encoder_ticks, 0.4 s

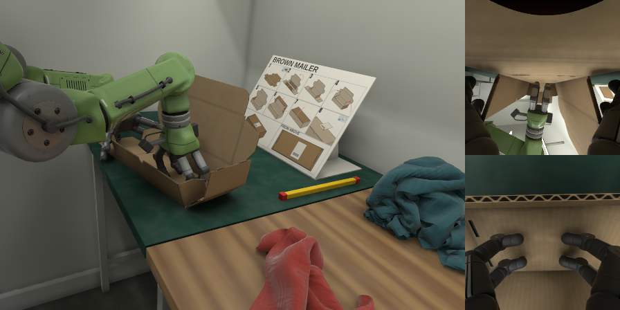R joints -20 -5 33 73 141 113 71, 491 -57 4, 14 1 -99, -3 100 1, 48, tips 19 -32 131, 18 32 131, -18 31 131, -18 -31 131. L joints 20 9 17 54 104 -128 -153, 486 125 26, 1 -88 -47, 100 2 0, 126, tips 18 96 132, 18 -96 132, -18 -94 133, -18 95 133. Torso joints 745. Base. Camera 77 -632 371, 65 66 -38, 73 -67 9
1821,1986,2423,2879,3648,3338,2854,48,19,-32,131,18,32,131,-18,31,131,-18,-31,131,2278,2155,2243,2659,3230,595,312,126,18,96,132,18,-96,132,-18,-94,133,-18,95,133,745,0,0,2048

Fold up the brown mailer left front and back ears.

1818,1987,2407,2874,3654,3312,2873,56,18,-31,133,18,40,136,-18,31,131,-18,-31,131,2269,2155,2239,2660,3224,609,307,126,18,91,135,18,-91,136,-18,-88,137,-18,89,137,744,0,0,2048
